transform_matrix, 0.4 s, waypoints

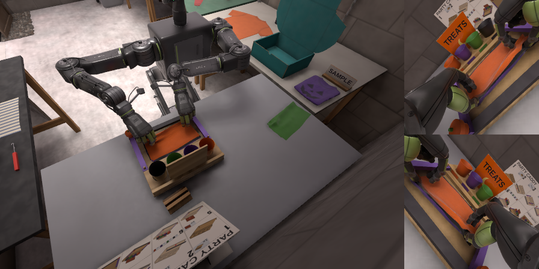R 396 -380 49, 13 0 -99, 94 32 13, 19, tips 15 30 124, 23 64 126, 7 64 125, -10 40 64, -22 40 56. L 388 -201 48, 14 0 -99, -96 23 -13, 19, tips 15 -30 124, 23 -64 126, 6 -64 126, -10 -41 62, -21 -39 59. Base. Camera 874 -416 725, -47 30 -83, 53 85 1
right matrix: -0.314 0.940 0.134 0.396 0.949 0.317 0.000 -0.380 -0.042 0.127 -0.991 0.049; gripper: 0.019; thumb: 0.015 0.030 0.124; index: 0.023 0.064 0.126; middle: 0.007 0.064 0.125; ring: -0.010 0.040 0.064; little: -0.022 0.040 0.056
left matrix: -0.226 -0.965 0.136 0.388 -0.974 0.228 0.003 -0.201 -0.034 -0.131 -0.991 0.048; gripper: 0.019; thumb: 0.015 -0.030 0.124; index: 0.023 -0.064 0.126; middle: 0.006 -0.064 0.126; ring: -0.010 -0.041 0.062; little: -0.021 -0.039 0.059
base: 0.000 0.000 0.000

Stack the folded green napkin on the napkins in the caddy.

right matrix: -0.314 0.940 0.133 0.393 0.948 0.317 0.000 -0.380 -0.042 0.126 -0.991 0.052; gripper: 0.020; thumb: 0.015 0.029 0.124; middle: 0.007 0.065 0.125; ring: -0.010 0.040 0.066; little: -0.022 0.040 0.058
left matrix: -0.227 -0.965 0.134 0.384 -0.973 0.229 0.003 -0.201 -0.034 -0.129 -0.991 0.051; gripper: 0.020; index: 0.023 -0.065 0.126; ring: -0.010 -0.041 0.066
